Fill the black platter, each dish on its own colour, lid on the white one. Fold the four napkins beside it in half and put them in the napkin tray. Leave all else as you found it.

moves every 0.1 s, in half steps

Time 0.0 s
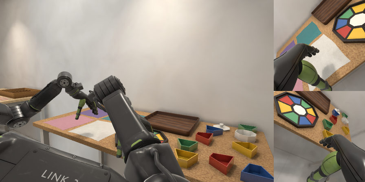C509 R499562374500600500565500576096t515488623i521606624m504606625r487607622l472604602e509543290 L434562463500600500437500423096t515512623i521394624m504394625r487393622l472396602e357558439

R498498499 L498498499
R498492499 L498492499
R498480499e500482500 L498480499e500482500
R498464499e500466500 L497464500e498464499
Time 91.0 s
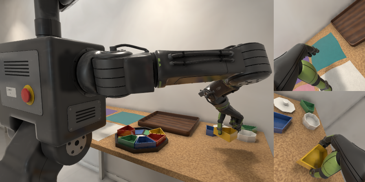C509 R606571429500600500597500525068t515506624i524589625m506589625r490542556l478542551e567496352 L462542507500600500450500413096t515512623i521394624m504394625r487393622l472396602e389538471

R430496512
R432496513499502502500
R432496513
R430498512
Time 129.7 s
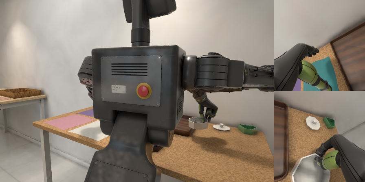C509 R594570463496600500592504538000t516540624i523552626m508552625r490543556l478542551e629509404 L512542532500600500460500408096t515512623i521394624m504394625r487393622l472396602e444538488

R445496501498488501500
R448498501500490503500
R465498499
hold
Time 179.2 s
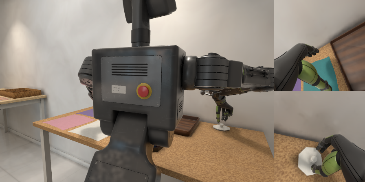C509 R637580497500600500585500553044t515517625i524576626m506577626r490540566l478539560e626510411 L512542532500600500460500408096t515512623i521394624m504394625r487393622l472396602e444538488

R500510497500502500500
R500510497
R499508498
R499508498
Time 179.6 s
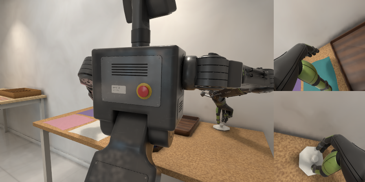C509 R637582497500600500585500553044t515517625i524576626m506577626r490540566l478539560e625511411 L512542532500600500460500408096t515512623i521394624m504394625r487393622l472396602e444538488

R499508498
R500510497
R500510497
R499508498
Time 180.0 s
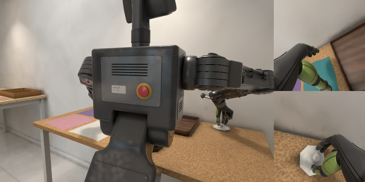C509 R637585497500600500585500553044t515517625i524576626m506577626r490540566l478539560e625512411 L512542532500600500460500408096t515512623i521394624m504394625r487393622l472396602e444538488

R500508500
R499508498
R500508497
R499508498
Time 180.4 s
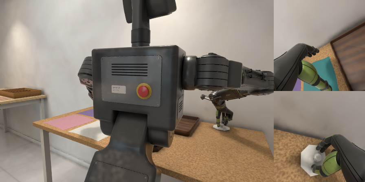C509 R638587497500600500585500553044t515517625i524576626m506577626r490540566l478539560e625513412 L512542532500600500460500408096t515512623i521394624m504394625r487393622l472396602e444538488

R499506498
hold
R499498498
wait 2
Rt500506500i500494500m500494500
hold
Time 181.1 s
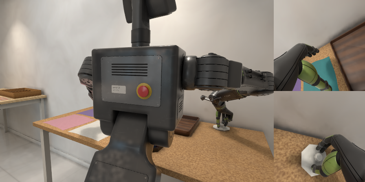C509 R638588497500600500585500553041t515519625i524575626m506575626r490540566l478539560e624514412 L512542532500600500460500408096t515512623i521394624m504394625r487393622l472396602e444538488

Rt500506500i500494500m500494500
Rt500505500i500493500m500494500
Rt500504500i500493500m500494500
Rt500505500i500493500m500494500
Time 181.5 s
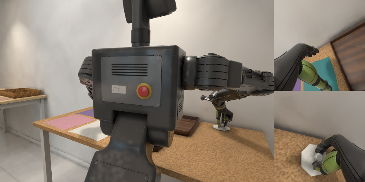C509 R638588497500600500585500553027t515525625i524567626m506568626r490540566l478539560e624514412 L512542532500600500460500408096t515512623i521394624m504394625r487393622l472396602e444538488

Rt500505500i500493500m500494500
Rt500505500i500493500m500494500
Rt500500499m500499499
Rt500507498i499496498m500497498r500500499
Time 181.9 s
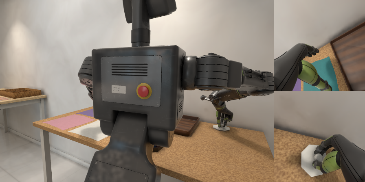C509 R638588497500600500585500553018t515528625i525560626m506562626r490540566l478539560e624514412 L512542532500600500460500408096t515512623i521394624m504394625r487393622l472396602e444538488

Rt501515496i498495497m500494497r500500497l501500497
Rt501517495i498494497m499493497
Rt501513496i499495498m499494498r500500497
Rt501511497r500500497l501500497
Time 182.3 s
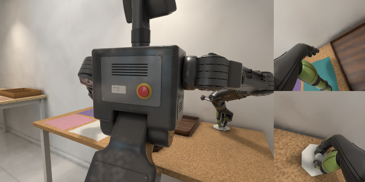C509 R638588497500600500585500553014t515531624i524560625m506562625r490540563l479539557e624514412 L512542532500600500460500408096t515512623i521394624m504394625r487393622l472396602e444538488

Ri499494498r500500497
Rr500500497
Rr500500497l500500498
R499488498
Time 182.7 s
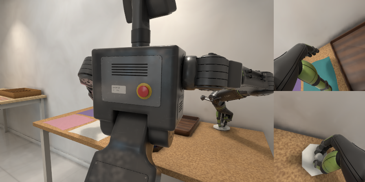C509 R638588497500600500585500553014t515531624i524559625m506561625r491540559l479539554e624514412 L512542532500600500460500408096t515512623i521394624m504394625r487393622l472396602e444538488

R499474498
R499458498r499501499l500501499
R500446497
R493438495t501512496i499493498r500501499l500501499
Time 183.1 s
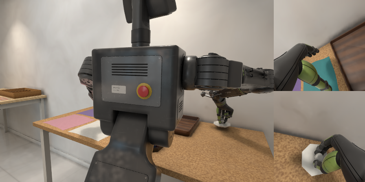C509 R638581497500600500585500553015t515531624i524559625m506561625r490540558l479540552e626510411 L512542532500600500460500408096t515512623i521394624m504394625r487393622l472396602e444538488

R481438493t502514496i498492498m500493497r500501499l500501499
R464450486t502516495i498492497r500501499
R449470481500502500500r500501499l500501499
R436488479m500493497r500502499
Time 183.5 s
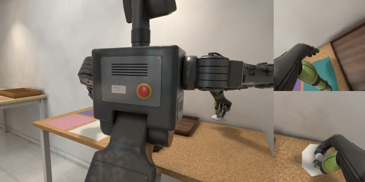C509 R631571495500600501585500552014t515531624i524559625m506561625r490541557l478541551e627506409 L512542532500600500460500408096t515512623i521394624m504394625r487393622l472396602e444538488

R431494478
R432496477498502501500
R432496477
R432496477500502500500
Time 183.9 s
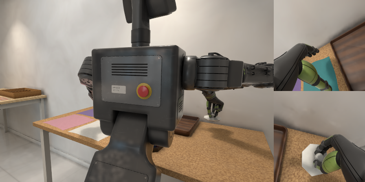C509 R616571491500600500586500551014t515531624i524559625m506561625r490543556l478542551e627506409 L512542532500600500460500408096t515512623i521394624m504394625r487393622l472396602e444538488

R432496477
R433498478
R433498478e485494526
R432496477500502500500e484496527
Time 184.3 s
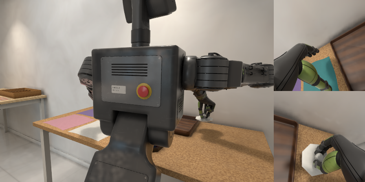C509 R602571486500600501586500550014t515531624i524559625m506561625r490543556l478542551e625505413 L512542532500600500460500408096t515512623i521394624m504394625r487393622l472396602e444538488

R434494476
R432496477498502501500
R433498478
R435496477500502500500
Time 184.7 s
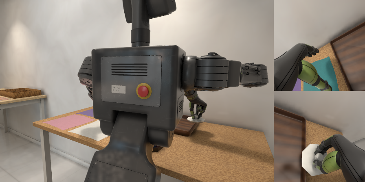C509 R588570482499600500587500549014t515531624i524559625m506561625r490543556l478542551e621506419 L511542532500600500460500408096t515512623i521394624m504394625r487393622l472396602e444538488

R435496477
R434496476500502500500
R432498477e465492542
R432498477e462474544
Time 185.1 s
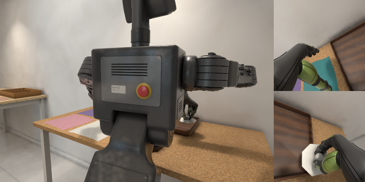C509 R573570477500600501588500548014t515531624i524559625m506561625r490543556l478542551e615507427 L511542532500600500460500408096t515512623i521394624m504394625r487393622l472396602e444538488

R435496477500502500500e454462548
R435496477e449458548 Le500502500
R435496477e442458546
R436496476497502500500e445472540
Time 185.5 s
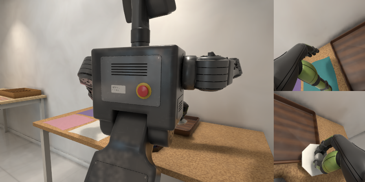C509 R559570473500600501588500547014t515531624i524559625m506561625r490543556l478542551e604498437 L511542532500600500460500408096t515512623i521394624m504394625r487393622l472396602e444538488

R435496477e445492537
R435496477500502500500e445502535
R435496477e438492533
R434496476e438486530
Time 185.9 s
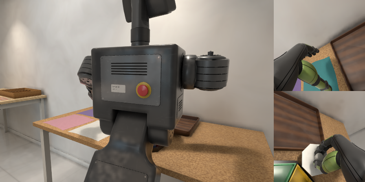C509 R547570469500600500589500546014t515531624i524559625m506561625r490543556l478542551e591496444 L511542532500600500460500408096t515512623i521394624m504394625r487393622l472396602e444538488

R434496476500502500500e446508526
R435496477e450534522
R436498476498502501500e452556518 Le503502500
R435496477e449556515
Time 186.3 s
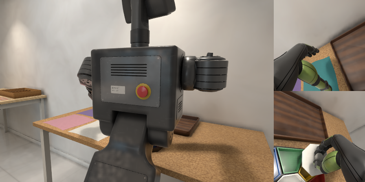C509 R530569464500600500590500544014t515531624i524559625m506561625r490543556l478542551e579502449 L511542532500600500460500408096t515512623i521394624m504394625r487393622l472396602e444538488

R435496477e441532514
R436498476501502502500e434512513
R436496476e433496511
R439498479500502500500e433492508
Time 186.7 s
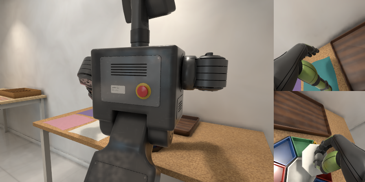C509 R516569460500600500590500543014t515531624i524559625m506561625r490543556l478542551e566506452 L511541532500600500460500408096t515512623i521394624m504394625r487393622l472396602e444538488

R446504481e440500504
R461508483e459508501
R482518489e480520499
R496516495e496520498
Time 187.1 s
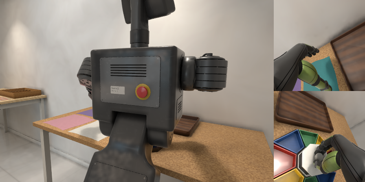C509 R508572457500600500590500543014t515531624i524559625m506561625r490543556l478542551e556508453 L511542532500600500460500408096t515512623i521394624m504394625r487393622l472396602e444538488

R502508499501500502500e499510498
Re500502500
hold
hold
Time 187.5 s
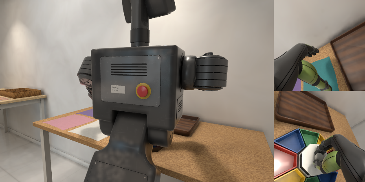C509 R508573457500600500590500543014t515531624i524559625m506561625r490543556l478542551e556509453 L511542532500600500460500408096t515512623i521394624m504394625r487393622l472396602e444538488

Rt501515495i499493498
R500500497499500498500
R500504497496502498500
R500508497496502498500
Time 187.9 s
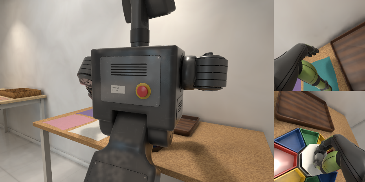C509 R507574457500600499591500542014t515531624i524559625m506561625r490543556l478542551e556510453 L511542532500600500460500408096t515512623i521394624m504394625r487393622l472396602e444538488

R502510499496502498500
R502510499496502498500
R502506499496502498500
R500504497496502498500
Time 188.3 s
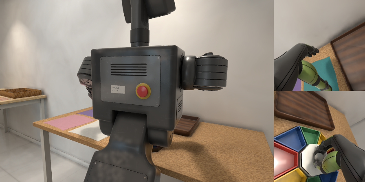C509 R508576457502600496591500541014t515531624i524559625m506561625r490543556l478542551e555511452 L511542532500600500460500408096t515512623i521394624m504394625r487393622l472396602e444538488

hold
hold
R502498499
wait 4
R503498497
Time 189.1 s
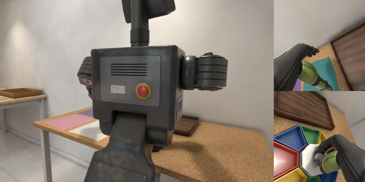C509 R508577457502600494591500540014t515531624i524559625m506561625r490543556l478542551e555511452 L511542532500600500460500408096t515512623i521394624m504394625r487393622l472396602e444538488

hold
hold
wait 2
R500498497502500499500
R502500496
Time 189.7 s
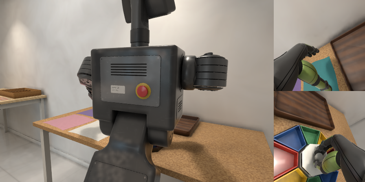C509 R508577457502600494591500540014t515531624i524559625m506561625r490543556l478542551e555511452 L511542532500600500460500408096t515512623i521394624m504394625r487393622l472396602e444538488

R502502496503500497500
R500504497
R500504497
R500504497
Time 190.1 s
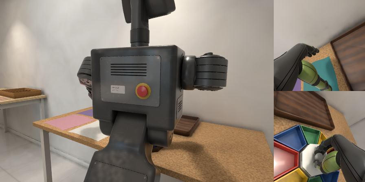C509 R508578457504600496591498540014t515531624i524559625m506561625r490543556l478542551e554512452 L511542532500600500460500408096t515512623i521394624m504394625r487393622l472396602e444538488

R500504497e502510499
R500504497e503516497
R502504496
R500506497
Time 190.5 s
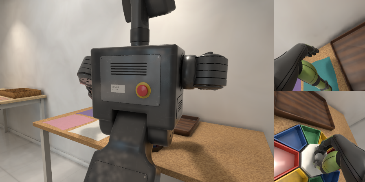C509 R508579457504600496592498540014t515531624i524559625m506561625r490543556l478542551e554514452 L511541532500600500460500408096t515512623i521394624m504394625r487393622l472396602e444538488

R500498497
hold
hold
hold
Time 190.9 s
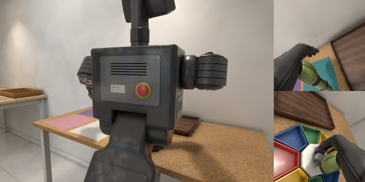C509 R508579457504600496591498540013t515531624i524559625m506561625r490543556l478542551e554514452 L511542532500600500460500408096t515512623i521394624m504394625r487393622l472396602e444538488

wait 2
R500496497501500502500
hold
R502498499501500502500
R503498497501502502500
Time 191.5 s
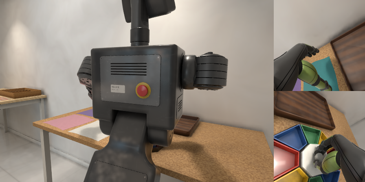C509 R508579457503600496591499540014t515531624i524559625m506561625r490543556l478542551e555514452 L511542532500600500460500408096t515512623i521394624m504394625r487393622l472396602e444538488

R502498496503502503500
R500496497503500503500
R500496497503500503500
R502498496503500503500
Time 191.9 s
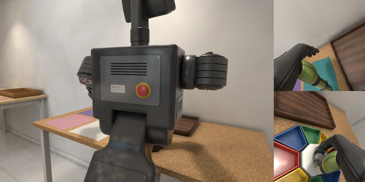C509 R508578457501600498592500540014t515531624i524559625m506561625r490543556l478542551e555514452 L511542532500600500460500408096t515512623i521394624m504394625r487393622l472396602e444538488

R502498496
R500498497503500503500
Re504508499
R502500499
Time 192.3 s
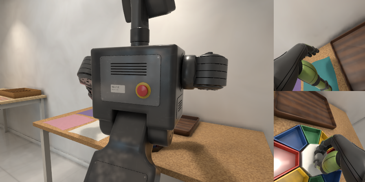C509 R507579456499600499592501540014t515531624i524559625m506561625r490543556l478542551e556515452 L511542532500600500460500408096t515512623i521394624m504394625r487393622l472396602e444538488

hold
R500502497
R500502497
hold
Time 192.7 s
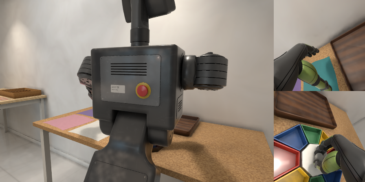C509 R507580456499600499592501540013t515531624i524559625m506561625r490543556l478542551e556515452 L511542532500600500460500408096t515512623i521394624m504394625r487393622l472396602e444538488

R502500499
hold
R502500496
hold
Rt503515496i498493498m500492496
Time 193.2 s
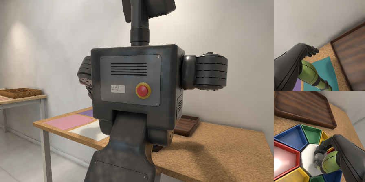C509 R508580456499600500592501540013t515531623i524559625m506561625r490543556l478542551e556515452 L511542532500600500460500408096t515512623i521394624m504394625r487393622l472396602e444538488

hold
hold
Rt501508498i499496499m500496498
Rt499500500i501500500m499500500
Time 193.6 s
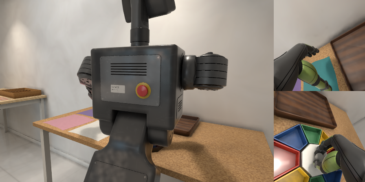C509 R508580456499600500592501540014t515531624i524559625m506561625r490543556l478542551e556515452 L511542532500600500460500408096t515512623i521394624m504394625r487393622l472396602e444538488

Rt499498500i500502500m500502500
Rt500496500i500505500m500504500
Rt500490500i501514500m500512500r500499502l500499501
Rt500484500i501518500m500517500r500497503l501497503
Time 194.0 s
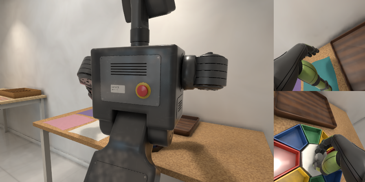C509 R508580456499600499592501540029t515524624i524567625m506569625r490542557l478541552e556515452 L511542532500600500460500408096t515512623i521394624m504394625r487393622l472396602e444538488

Rt500484500i500519500m500516500r500498506l501498505
R502500499t500492500i499514500m501511500r500499504l500499503
Rt500501500m501506500l500500502
Rt500504500i499504500r500500502l500500502
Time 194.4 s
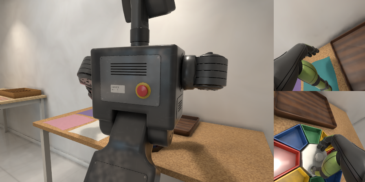C509 R508580456499600499592501540053t515514624i524583625m507582625r490540562l478539556e556515452 L511542532500600500460500408096t515512623i521394624m504394625r487393622l472396602e444538488

Ri499500500m500501500
Rt500504500i500501500m500502500r500500504l501500503
Rt501516498i500492500m500493500r500500501l501500501
Rt502528493i499484499m499486498r500501498l500501498
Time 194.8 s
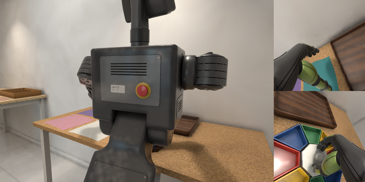C509 R508580456499600499592501540039t515525623i523580625m507579625r490540564l479539558e556515452 L511542532500600500460500408096t515512623i521394624m504394625r487393622l472396602e444538488

Rt503532490i499481498m499483496r500500497l501500497
Rt499486502i501499501m500501501r500500502l500500502
Rt499477504i502506502r500500502l500500502
Rt498473504i501509502m501508503l500500503
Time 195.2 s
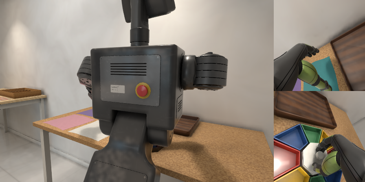C509 R507580456499600500592501540040t515519624i524572625m506576625r490541565l479539558e556515452 L511542532500600500460500408096t515512623i521394624m504394625r487393622l472396602e444538488

Rt500492501i501508501m500502501r500500502
Rt500501500i501507500
Rt500505500i501506500
Ri500504500
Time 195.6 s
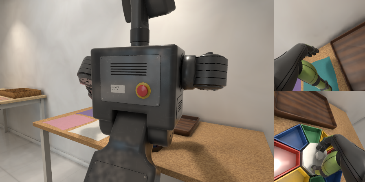C509 R508580456499600500592501540046t515516625i524579625m506576625r491540566l479539560e556515452 L511542532500600500460500408096t515512623i521394624m504394625r487393622l472396602e444538488

Li501500500r500508501l500501501
Ri500501500 Li502500500m501500500r500538496l502520507
Ri499500500 Lm502500500r502562471l505552498
Rt500501499i500499500m500501500 Li502500500r502552451l507562471
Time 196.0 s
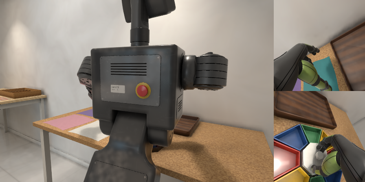C509 R508580456499600500592501540046t515517625i524580625m506576625r491540566l479539560e556515452 L511542532500600500460500408096t515512623i523394624m505394625r488448604l475436606e444538488

Ri500498500 Lr503524452l505539452
Ri500498500 Ll502512463
Ri499497500 Ll500499484
hold
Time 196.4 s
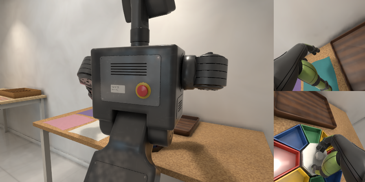C509 R508580457499600500592501540045t515518624i524578625m506576625r491540566l479539560e556515452 L511542532500600500460500408096t515512623i524395624m506394625r490460567l479461562e444538488

R500490497t500497500i499501500m500504500 L492496499t500489501i500515501m500512500r500500499l500500498
R499472496m500505500 L477496501t500488501
R503452497i500502500m500503500e505458506 L457498503t500487501i500512500m500512500
R509436498500498503500m500499500e511438506 L443500502t500488500i500511500m500512500
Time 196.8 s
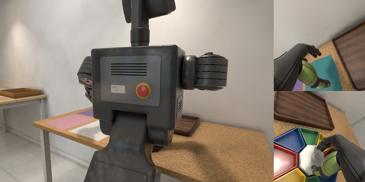C509 R508573457499600500592501540050t515515624i523579625m506581625r491540566l479539560e557511452 L505542533500600500460500408074t515499624i524411625m506407625r490460566l478461560e440538487

R528440502501490502500m500499500e535438504 L453508485499500498500t500488500i500511500m500512500
R556460509501478502500m500499500e567460497 L483520459t500489500i500505500m500511500
R581480517503472500500 L514528440499500498500t500496500i500503500m500505500
R591490519504470502500e608492480 L530530434499500496500t500497500m500503500
